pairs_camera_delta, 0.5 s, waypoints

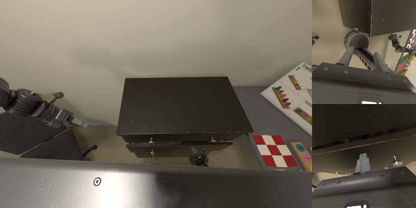R 272 330 880, -11 -36 93, 99 -5 9, 0. L -350 97 559, 48 49 73, 85 -6 -52, 60. Base. Camera 1054, 0 -54 -84

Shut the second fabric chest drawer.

R: position x=+1 y=-14 z=+5 rotation rx=+0.8 ry=+0.1 rz=+0.2 | L: position x=+0 y=-1 z=+1 | base forward=+0 left=+0 turn_left=+0.0
